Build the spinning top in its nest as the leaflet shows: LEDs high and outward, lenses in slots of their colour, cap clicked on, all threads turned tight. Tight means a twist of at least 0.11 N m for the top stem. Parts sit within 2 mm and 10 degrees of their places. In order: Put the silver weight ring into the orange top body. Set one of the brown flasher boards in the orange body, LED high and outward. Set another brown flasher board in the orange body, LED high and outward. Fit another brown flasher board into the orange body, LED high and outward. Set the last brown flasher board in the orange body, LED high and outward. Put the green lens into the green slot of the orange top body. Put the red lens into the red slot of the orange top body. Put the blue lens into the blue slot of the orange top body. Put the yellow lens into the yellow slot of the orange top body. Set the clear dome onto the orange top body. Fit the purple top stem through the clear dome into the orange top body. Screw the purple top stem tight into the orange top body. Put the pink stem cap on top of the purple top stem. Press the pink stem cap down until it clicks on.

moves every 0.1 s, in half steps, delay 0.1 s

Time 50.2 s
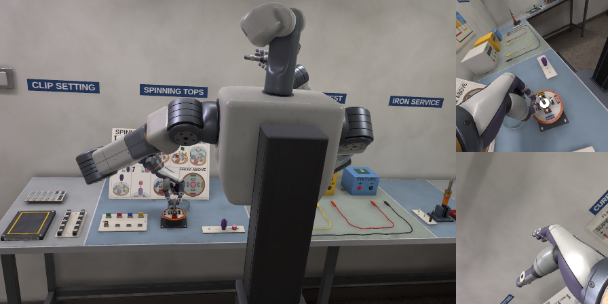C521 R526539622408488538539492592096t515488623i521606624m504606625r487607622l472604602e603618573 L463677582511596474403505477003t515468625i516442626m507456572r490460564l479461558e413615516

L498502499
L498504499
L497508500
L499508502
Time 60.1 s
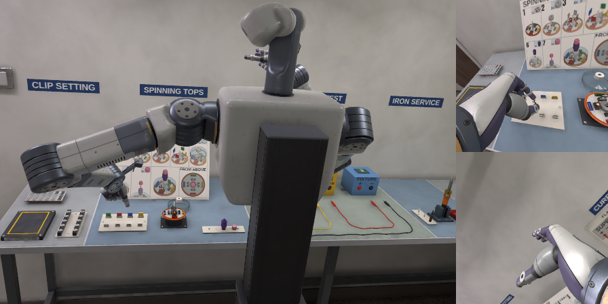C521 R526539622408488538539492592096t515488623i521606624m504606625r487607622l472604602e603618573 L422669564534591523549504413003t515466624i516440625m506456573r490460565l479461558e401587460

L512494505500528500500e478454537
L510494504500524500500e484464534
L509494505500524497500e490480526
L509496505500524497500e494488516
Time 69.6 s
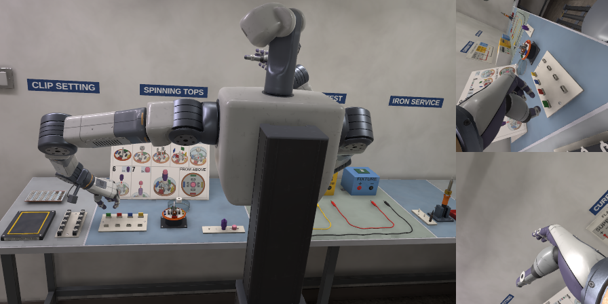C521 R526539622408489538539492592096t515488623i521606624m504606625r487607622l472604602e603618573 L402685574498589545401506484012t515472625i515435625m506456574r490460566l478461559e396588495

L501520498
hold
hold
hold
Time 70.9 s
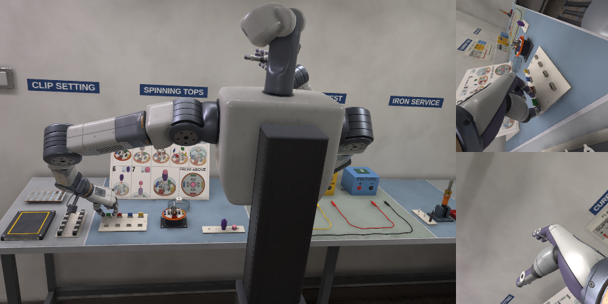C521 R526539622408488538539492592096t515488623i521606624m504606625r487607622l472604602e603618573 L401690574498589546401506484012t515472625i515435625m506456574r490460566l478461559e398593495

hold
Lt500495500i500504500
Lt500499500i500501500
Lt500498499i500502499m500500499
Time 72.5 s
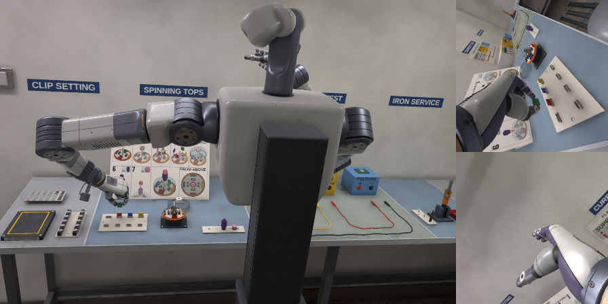C521 R526539622408488538539492592096t515488623i521606624m504606625r487607622l472604602e603618573 L415678576498589546402506483006t515468625i515438625m506457572r490460564l478461557e396587490

L635474523500498497500
L635484523
L633492521501498498500
L626500520500496497500e509526548
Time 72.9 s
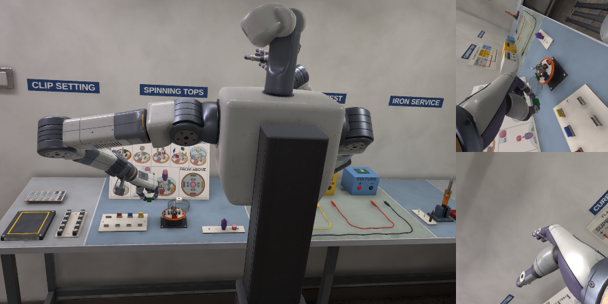C521 R526539622408488538539492592096t515488623i521606624m504606625r487607622l472604602e603618573 L442674581498589546402507482006t515468625i515438625m506457572r490460564l478461557e396587491

L606510519e510524552
L569520513
L536528505
L508520499
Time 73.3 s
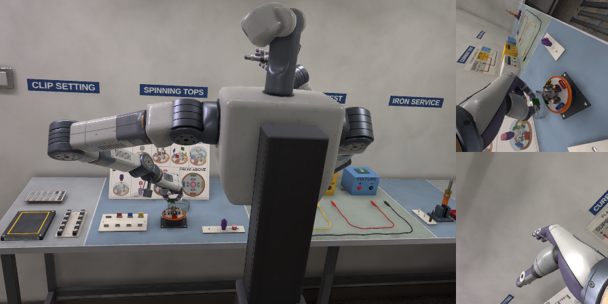C521 R527539622408488538539492592096t515488623i521606624m504606625r487607622l472604602e603618573 L461676584498589546402508480005t515468625i515438625m506457572r490460564l478461557e398592501

L501508498
hold
L500500500
hold
hold
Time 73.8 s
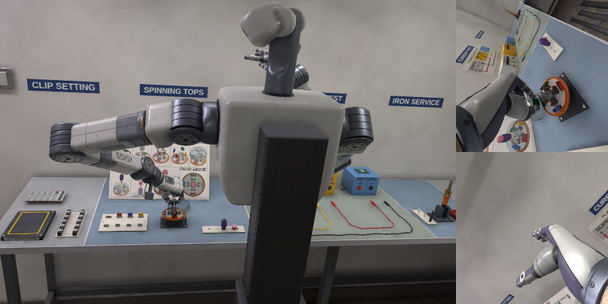C521 R526539622408488538539492592096t515488623i521606624m504606625r487607622l472604602e603618573 L462678584498589546402508480005t515468625i515438625m506457572r490460564l478461557e399594502

L498504499
L498508499
L498508499
L500506500
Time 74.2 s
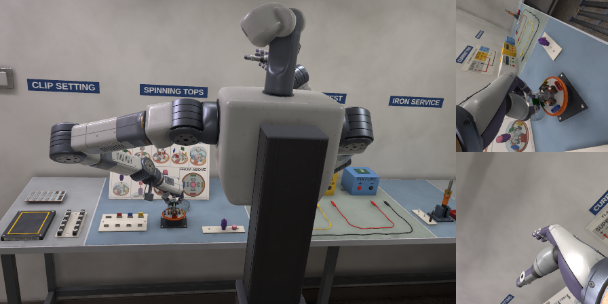C521 R526539622408488538539492592096t515488623i521606624m504606625r487607622l472604602e603618573 L461679584498589546402508481005t515468625i515438625m506457572r490460564l478461557e399595502

L500504500
hold
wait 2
L500502500
L500504500
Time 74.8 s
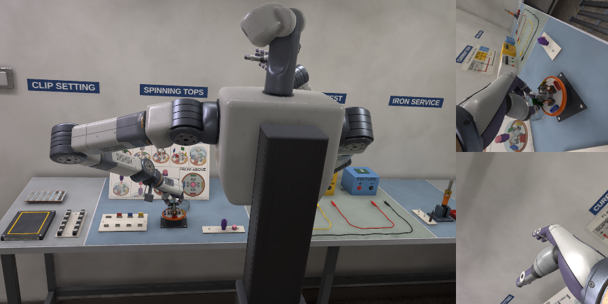C521 R526539622408488538539492592096t515488623i521606624m504606625r487607622l472604602e603618573 L461680584498589546402508480005t515468625i515438625m506457572r490460564l478461557e399595502

L500506500
L500506500
hold
hold
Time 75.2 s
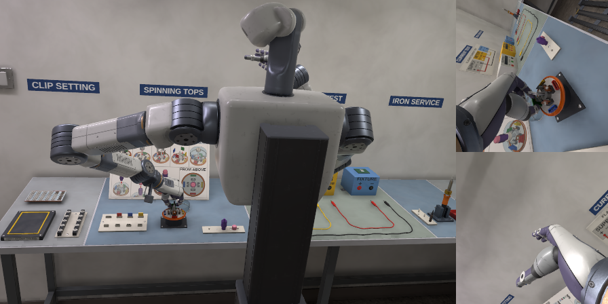C521 R526539622408488538539492592096t515488623i521606624m504606625r487607622l472604602e603618573 L461681584498589546402508480005t515468625i515438625m506457572r490460564l478461557e399596502

hold
L500502500
L500506500
hold
hold
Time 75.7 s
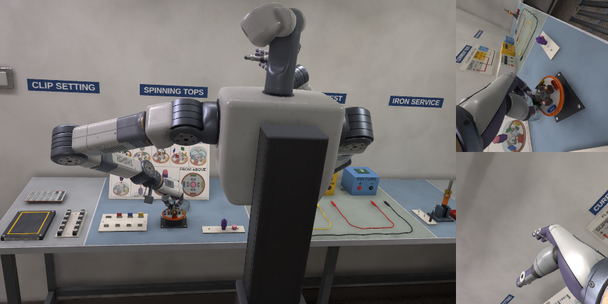C521 R526539622408488538539492592096t515488623i521606624m504606625r487607622l472604602e603618573 L461681584498589546402508480005t515468625i515438625m506457572r490460564l478461557e399596502

hold
Lt500498500i500501500
Lt499500500i500501500
Lt500502500i500498500
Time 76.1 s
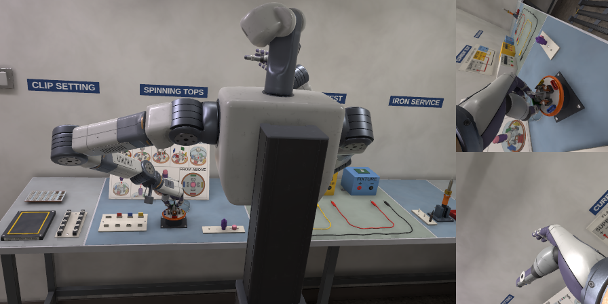C521 R526539622408488538539492592096t515488623i521606624m504606625r487607622l472604602e603618573 L461681584498589546402508480006t515468625i515438625m506457572r490460564l478461557e399596502

Lt500504500i500496500
hold
Lt500503500i499499500m500500501r500500501l500500501
L500502500m500500502
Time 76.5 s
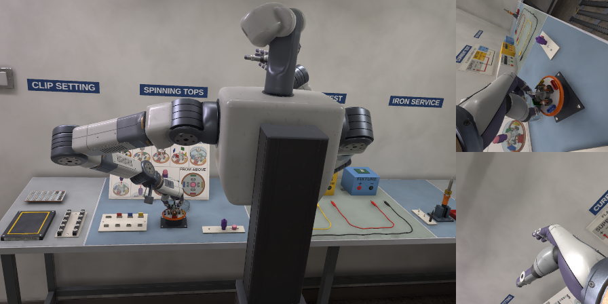C521 R526539622408488538539492592096t515488623i521606624m504606625r487607622l472604602e603618573 L461681584498589546402508480011t515472625i515434625m506457572r490460564l478461557e399596502

Li499500500r500500502l500500502
L500490500i500499500
L500472500l501500501
L476462497m500500501
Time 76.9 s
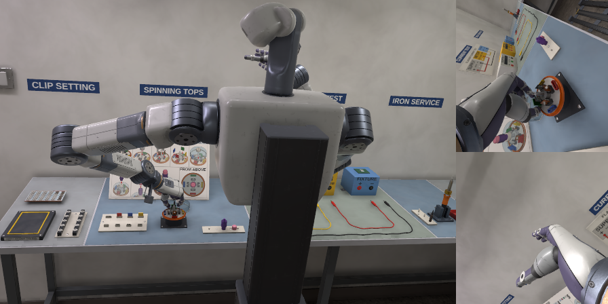C521 R526539622408488538539492592096t515488623i521606624m504606625r487607622l472604602e603618573 L461680584498589546402508480013t515473625i515434625m506457573r490460566l478461559e399596502

L437464490
L401478482500502503500
L375494478500504503500
L364508476
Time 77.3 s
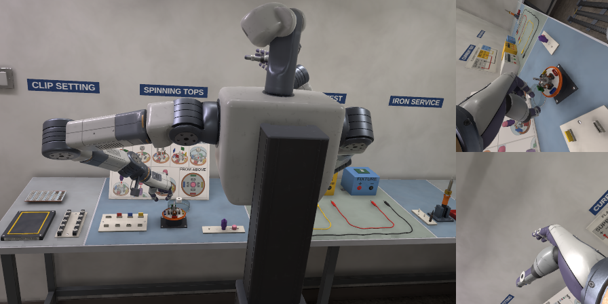C521 R527539622408488538539492592096t515488623i521606624m504606625r487607622l472604602e603618573 L447674581498589546402507481013t515473625i515433625m506457574r490460566l479461559e397590495

L361520479500504500500
L373532481t500499500e499498492
L387546483502502501500
L417550488500502503500
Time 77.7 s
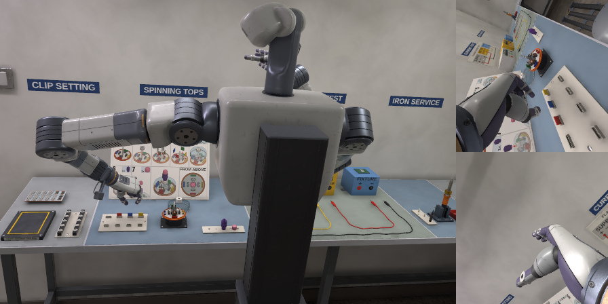C521 R526539622408488538539492592096t515488623i521606624m504606625r487607622l472604602e603618573 L420679577499589546402507483012t515473625i515433625m506457574r490460566l479461559e396587489

L458548493
L487532499
hold
L501502498
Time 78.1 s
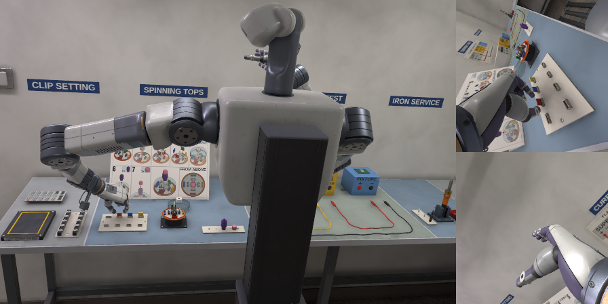C521 R526539622408489538539492592096t515488623i521606624m504606625r487607622l472604602e603618573 L411687575498589546401506484012t515472625i515433625m506457574r490460566l479461559e397593491

hold
hold
hold
hold
L499506502
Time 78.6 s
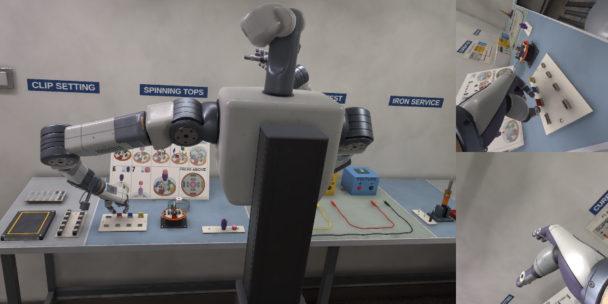C521 R526539622408488538539492592096t515488623i521606624m504606625r487607622l472604602e603618573 L411687575498589546401506484012t515472625i515433625m506457574r490460566l479461559e397593491

L499512502
L500514500e506522500
L500512500
L500508500
